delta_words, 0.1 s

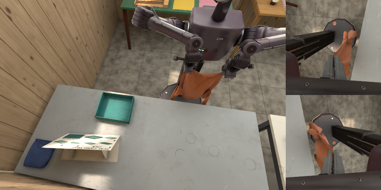R 262 842 648, 6 94 34, 15 -34 93, 3. L 502 842 606, 6 94 33, -16 34 -93, 2. Base. Camera 1231, -2 88 47, 100 3 0

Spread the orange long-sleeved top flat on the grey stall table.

R right 0 tipaway 0 close 3 L right 0 tipaway 0 close 2 B500500500
